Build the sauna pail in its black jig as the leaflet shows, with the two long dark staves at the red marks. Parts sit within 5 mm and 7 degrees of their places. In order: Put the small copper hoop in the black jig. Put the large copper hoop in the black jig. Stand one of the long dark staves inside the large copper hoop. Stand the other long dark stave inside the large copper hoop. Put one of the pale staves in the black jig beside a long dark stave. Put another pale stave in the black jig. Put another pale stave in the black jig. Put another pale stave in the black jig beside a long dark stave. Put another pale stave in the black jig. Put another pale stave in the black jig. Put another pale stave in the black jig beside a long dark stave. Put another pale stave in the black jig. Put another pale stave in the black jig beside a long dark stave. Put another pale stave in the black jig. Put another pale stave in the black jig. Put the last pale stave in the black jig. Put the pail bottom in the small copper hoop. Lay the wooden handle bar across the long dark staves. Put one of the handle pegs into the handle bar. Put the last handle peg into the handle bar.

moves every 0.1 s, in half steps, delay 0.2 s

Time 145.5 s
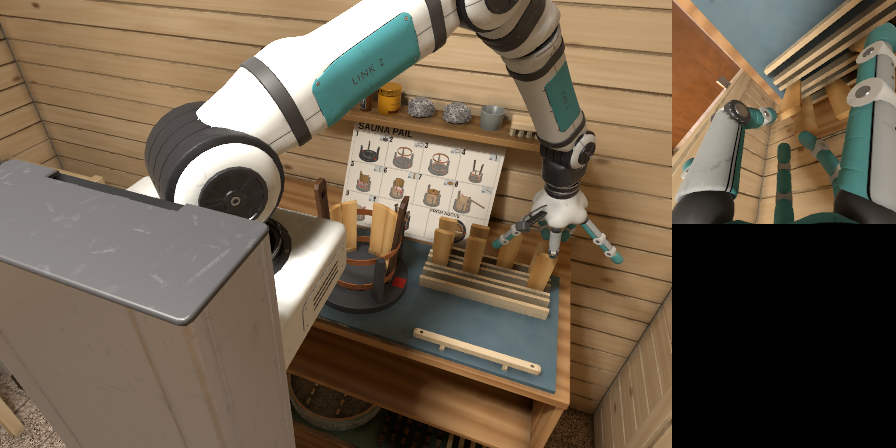C537 R615652433523597510538481591039t500472646i611464631m516522646r484522647l387464629e537519390

R497498499
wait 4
R496498501
hold
R496496501
hold
hold
R498512501t500501500m499499500r501499500
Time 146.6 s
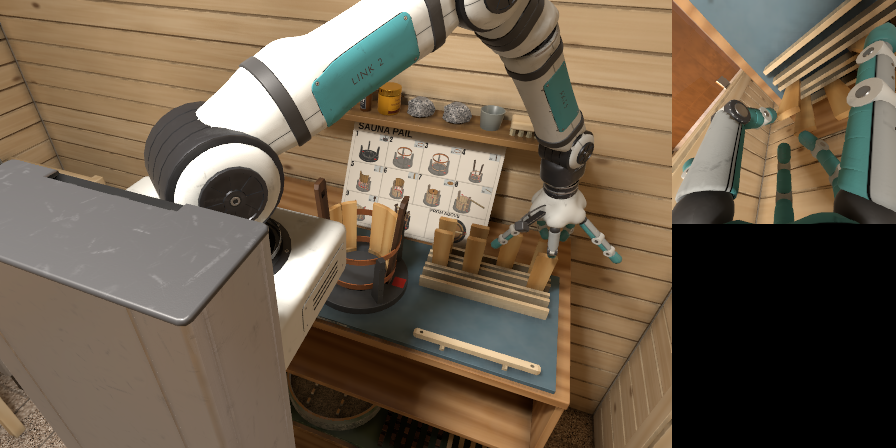C537 R614652434523597510538481591039t500472646i611464631m516522646r484522647l387464629e537519390

R501528504t500504500m497496500r503496500
R500538507499498498500
R500538507t500504500m497496500r503496500
R500534507t500504500m497496500r503496500
R501528504t500504500m497496500r503496500
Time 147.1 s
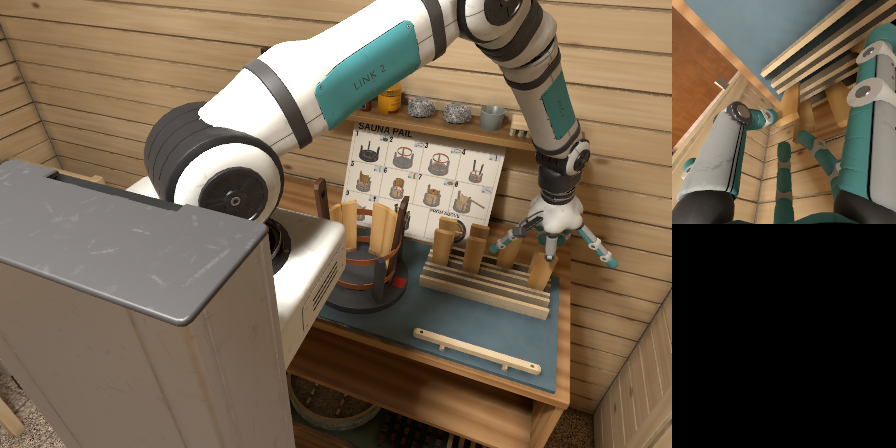C537 R615657435523597510537482591033t500475646i611464631m514520647r486520647l387464629e539523392

R499516503t500504500m497496500r503496500
R498506501t500504501m497496500r503495500
Rt500504501m497496500r503495500
Rt500505500m497495500r503495500
Rt500506500m497495500r504495500
